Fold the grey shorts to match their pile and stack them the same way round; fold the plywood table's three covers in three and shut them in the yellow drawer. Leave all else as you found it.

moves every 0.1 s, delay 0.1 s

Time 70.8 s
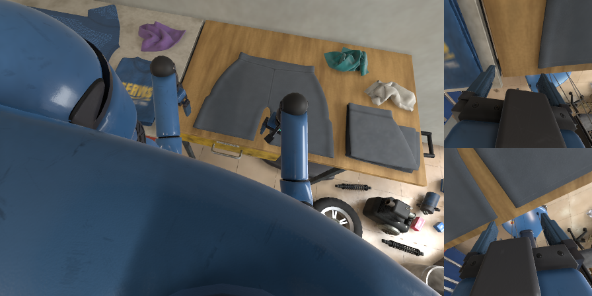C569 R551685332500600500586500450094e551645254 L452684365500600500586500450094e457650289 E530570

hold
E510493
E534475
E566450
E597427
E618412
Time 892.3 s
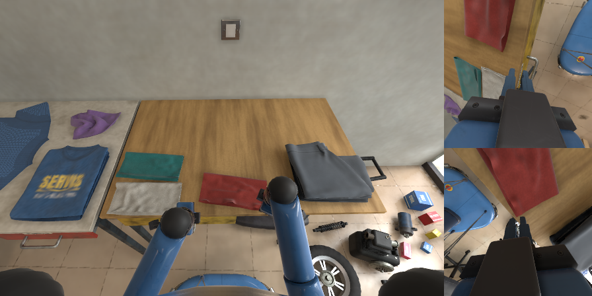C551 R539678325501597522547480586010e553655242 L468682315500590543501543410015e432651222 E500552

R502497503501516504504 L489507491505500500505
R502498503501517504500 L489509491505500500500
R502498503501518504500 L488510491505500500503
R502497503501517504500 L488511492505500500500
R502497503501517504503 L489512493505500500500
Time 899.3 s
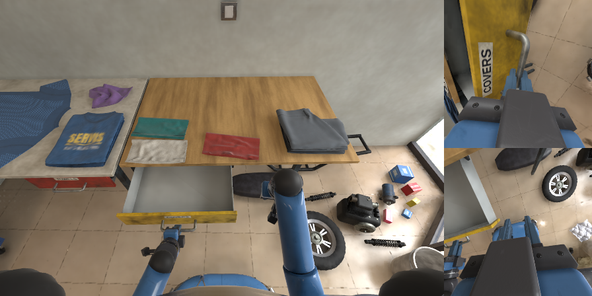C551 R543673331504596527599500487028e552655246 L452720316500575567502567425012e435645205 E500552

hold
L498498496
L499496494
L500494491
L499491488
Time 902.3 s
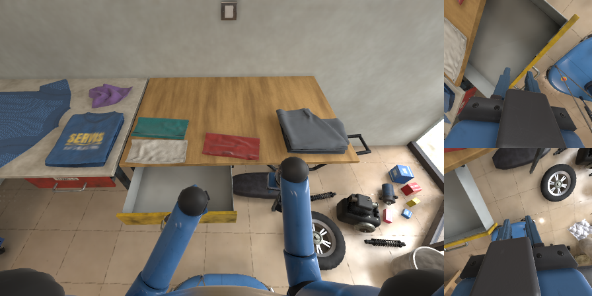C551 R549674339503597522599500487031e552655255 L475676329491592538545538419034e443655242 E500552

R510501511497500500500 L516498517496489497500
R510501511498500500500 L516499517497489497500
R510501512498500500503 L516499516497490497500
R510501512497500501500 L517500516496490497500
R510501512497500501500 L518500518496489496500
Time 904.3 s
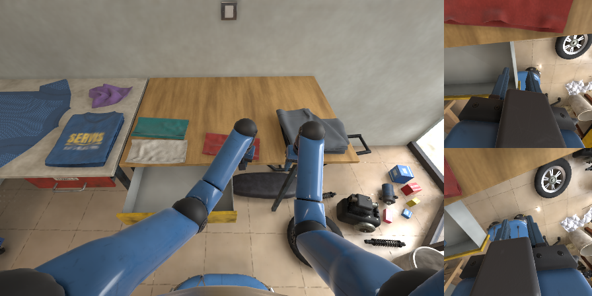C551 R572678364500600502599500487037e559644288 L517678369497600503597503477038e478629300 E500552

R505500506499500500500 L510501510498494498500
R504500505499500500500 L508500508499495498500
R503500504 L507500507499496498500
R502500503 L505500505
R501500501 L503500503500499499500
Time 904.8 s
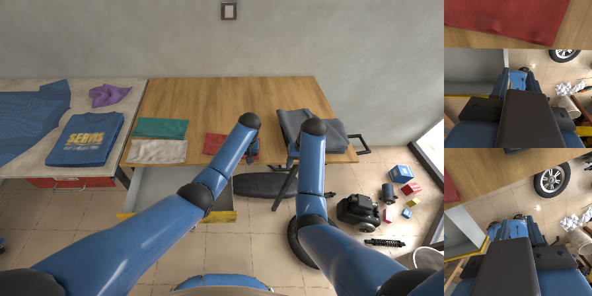C551 R574678367500600501599500487037e560643291 L522679374500600500599500485038e480623305 E500552

R501499500499500500500
hold
R500500500
hold
hold
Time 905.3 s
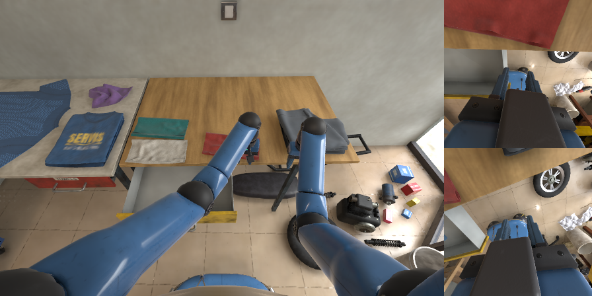C551 R574678367500600500599500487037e561642292 L522679374501600500599499486038e481622306 E500552

hold
B502501500
B505505500
B510511500
B516516500
B521520501
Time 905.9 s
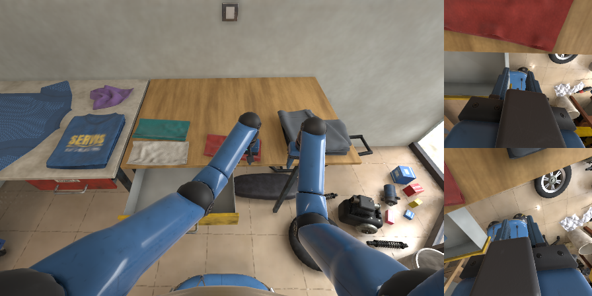C551 R574678368500600500599500487037e560642293 L522679375500600501599500486038e480622307 E500552

B525524501
B528528501
B529530501
B530530500
B531530500
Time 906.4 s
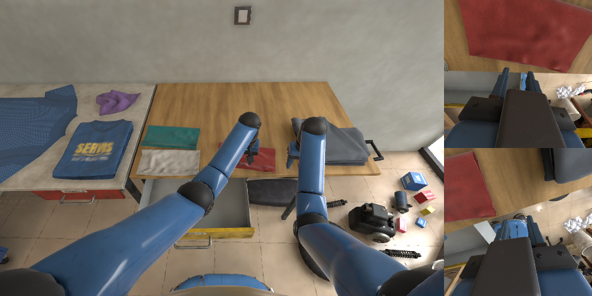C551 R574678367500600500599500487037e562642290 L522679374500600500599500486038e482622304 E500552

B530530501
B528528501
B525524501
L501499499 B521521501
B516517500
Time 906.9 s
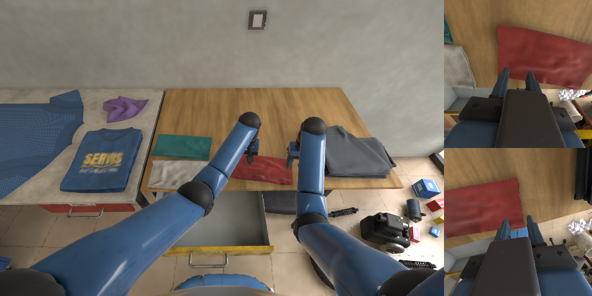C551 R574678367500600500599500487037e562642290 L523679374501600500599499486038e483622304 E500552

B511511500
B506505500
hold
hold
hold
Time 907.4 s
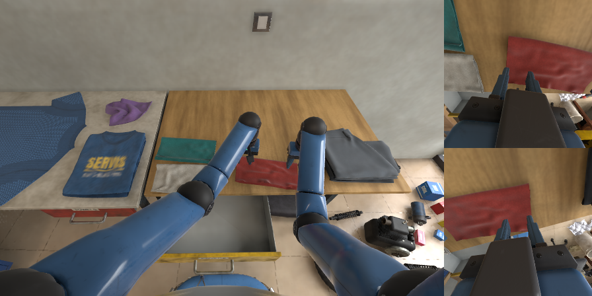C551 R574678367500600500599500487037e560642292 L522679374501600500599499486038e481622306 E500552

hold
hold
R499502500 L499502500
R500504499 L500504500
R501507498500501500500 L501506499
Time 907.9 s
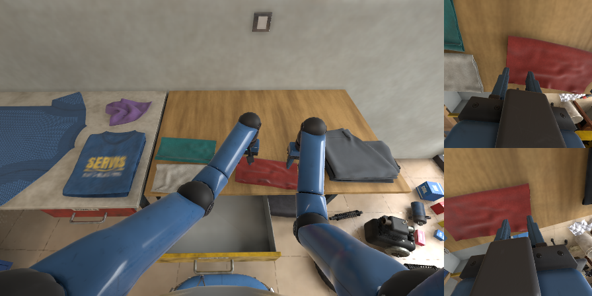C551 R574679367500600500599500487037e561642291 L522680374501600500599500486038e481622306 E500552

R501509498 L501508499500501500500
R500511498500501500500 L500510499
R500513498 L500512500500501500500
R500513497500501500500 L500512500
R501513498 L500512500500501500500
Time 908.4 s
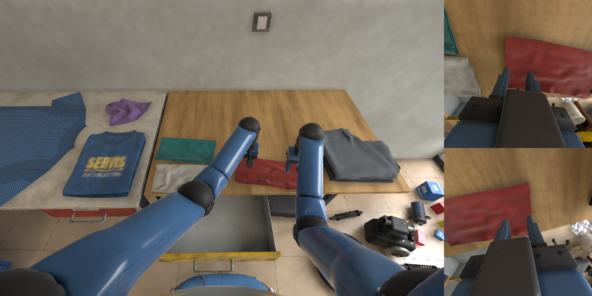C551 R574685366500600500599500485037e560644290 L523685374500600500599500485038e481622306 E500552

R501512498 L500511500
R500510499 L500509500
R500508499 L500508499
R500507500 L500508500
R500507500 L500507500
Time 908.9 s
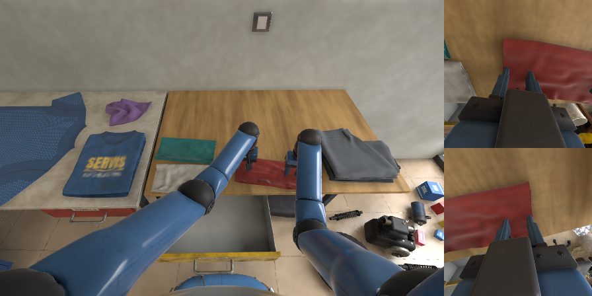C551 R575691366500600500599500484037e560645288 L523692374500600500599500484038e481621307 E500552

R500506500 L500506500
R500505500 L500504500
R499503500 L500502500
R499501499500501500500
L500501500
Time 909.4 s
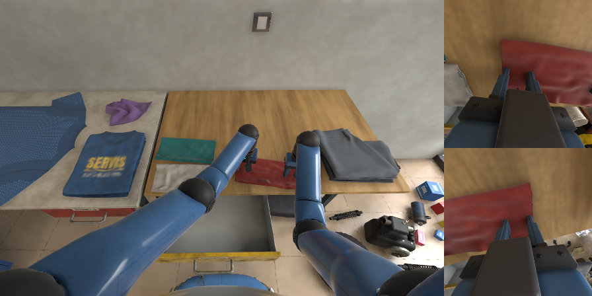C551 R574693366500600500599500484038e560645288 L523693374500600500599500484038e482620307 E500552

R500501500
hold
R500501500500500500490 L500501500500500500490
R500501500500500500490 L500501500500500500490
R500501500500500500490 L500501500500500500490
hold
R500501500500500501497
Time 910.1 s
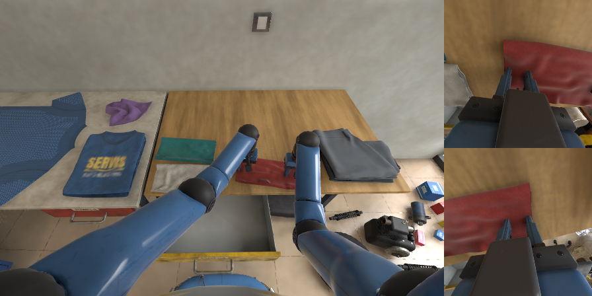C551 R574693366501600500599499484028e560645288 L523693374500600500599500484028e482620307 E500552

R500501500500500501504 L501501499500500500504
hold
L500501500
hold
hold
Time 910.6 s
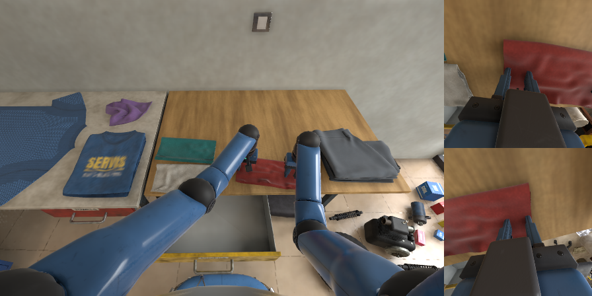C551 R574693366500600500599500484032e560645288 L523693374500600500599500484032e482620307 E500552

R500501500500500500493 L500501500500500500492
R499501500 L501501500
R498501500500500500490 L502501500500500499490
R498501500 L502501499
R498501500500500500493 L502501499499500500490
R497501500 L503501499499500500492
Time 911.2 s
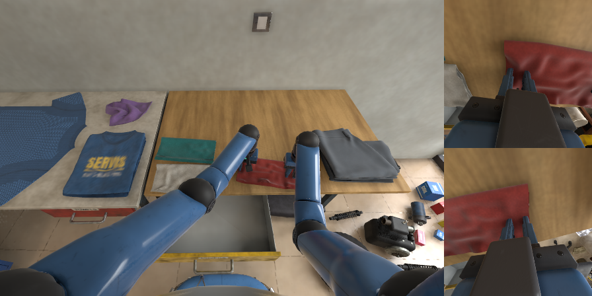C551 R574693366500600500599500484015e560645288 L523693374500600500599500484020e482620307 E500552

R497501500500500500496 L503501499500500500490
R498501500 L502501499
R498501500500500501495 L502501499500500500495
R497501501500500501495 L502501499500500500495
R497501501500500500495 L502501499
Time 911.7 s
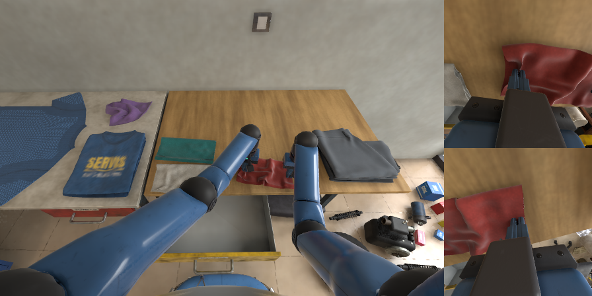C551 R573693366500600500599500484002e559645288 L524693374500600500599500484002e483619307 E500552

R497501500 L503501499
R497501500 L504501499
R497501500
hold
hold
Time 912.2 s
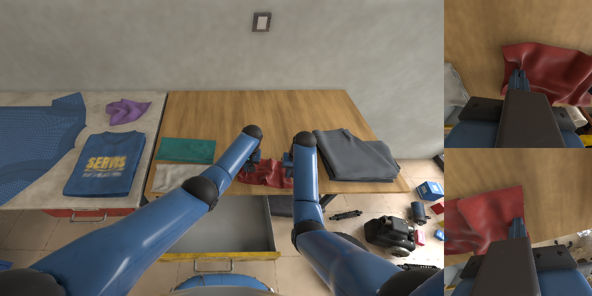C551 R571693366500600501599500484000e559645288 L526693374500600500599500484002e484619308 E500552

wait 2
R500501500 L500501500500500500506
R501501500
R502501500 L499501500500500499510
R504501499 L498501501
R505501499 L497501501499500500506
R507501499 L497501501
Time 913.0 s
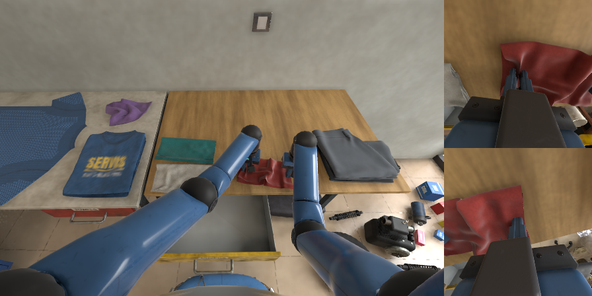C551 R572693366500600501599500484000e559645288 L525693374501600500599499484017e483619308 E500552

R508501499 L497501501500500500505
R509501498 L497501500
R509501498 L496501500500500500505
R508501499 L496501500
R508501499 L497501500500500500505
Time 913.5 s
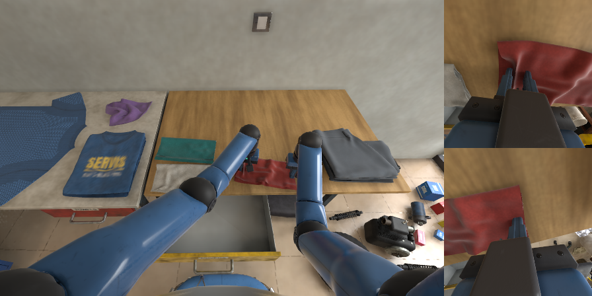C551 R577693365500600501599500484000e561645287 L524693374501600500599499484027e482620307 E500552

R508501499 L497501501
R507501499 L497501501500500500506
R505501499
R503501499
hold
